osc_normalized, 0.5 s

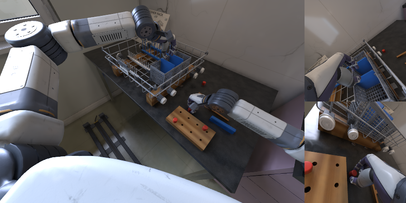R 505 -95 18, 0 0 -100, 87 50 0, 8, tips 15 31 125, 15 65 126, 6 43 74, -10 40 66, -22 39 59. L 656 89 232, 22 -12 -97, -85 47 -25, 20, tips 15 -29 125, 23 -64 125, 6 -65 125, -10 -40 66, -21 -39 60. Base. Camera 122 21 513, 59 17 -79, 28 -96 0

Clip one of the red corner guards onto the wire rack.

[0.000, 0.000, 0.000, 0.000, 0.000, 0.000, 1.00, 0.004, 0.054, -0.021, 0.013, -0.045, -0.016, 0.001, 0.001, -0.034, 0.000, -0.001, -0.032, 0.005, 0.001, -0.022, 0.000, 0.000, 0.000, 0.000, 0.000, 0.000, 0.58, 0.000, 0.000, 0.000, 0.000, 0.000, 0.000, 0.000, 0.000, 0.000, 0.000, 0.000, 0.000, 0.000, 0.000, 0.000, 0.000, 0.000, 0.000]
